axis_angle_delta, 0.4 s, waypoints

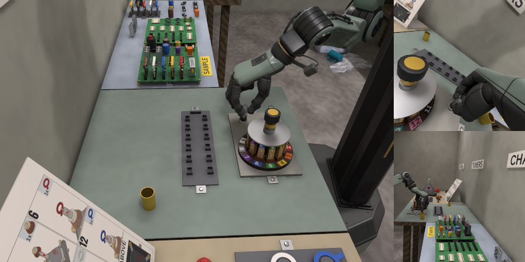R 400 277 55, 3 0 -100, 100 9 3, 9, tips 20 42 148, 31 70 150, 8 71 149, -13 51 67. Camera 454 967 572, 9 -74 -66, -99 -12 1

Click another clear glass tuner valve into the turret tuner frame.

position: 0.0 0.0 -0.6; gripper: 0.0; thumb: 0.1 1.4 -0.5; index: -0.2 -0.7 -0.2; middle: -0.1 -0.7 -0.3; ring: 0.0 0.0 0.0
